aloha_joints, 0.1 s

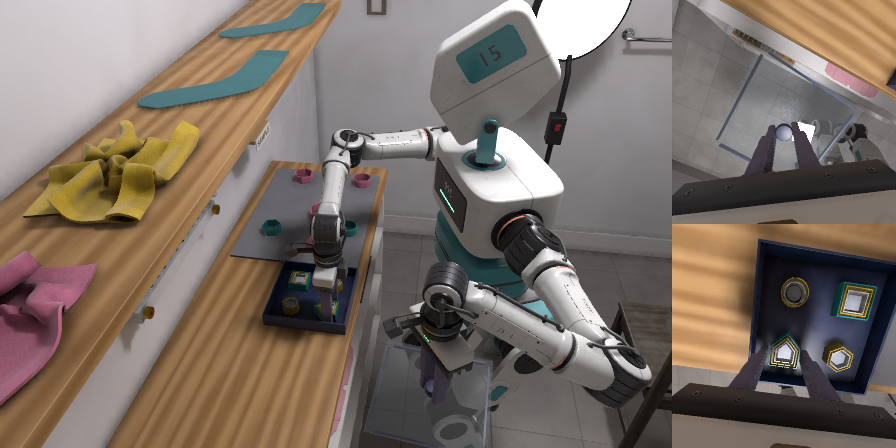R joints 98 -2 -100 74 -80 82 -85, 457 71 24, 0 0 -100, -35 -94 0, 59. L joints 121 88 -94 114 103 -115 42, 321 440 168, -1 0 -100, 25 -97 0, 29. Torso joints 318. Base. Camera 567 983 985, -12 -79 -60, -99 17 -3
[2.119, 1.543, -1.634, 1.983, 1.800, -2.012, 0.741, 0.22, 1.707, -0.039, -1.754, 1.284, -1.389, 1.433, -1.485, 0.46, 0.318, 0.000, 0.000, 0.000]

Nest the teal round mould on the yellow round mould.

[2.121, 1.543, -1.632, 1.984, 1.801, -2.013, 0.742, 0.15, 1.749, -0.028, -1.722, 1.294, -1.360, 1.473, -1.484, 0.46, 0.318, 0.000, 0.000, 0.000]
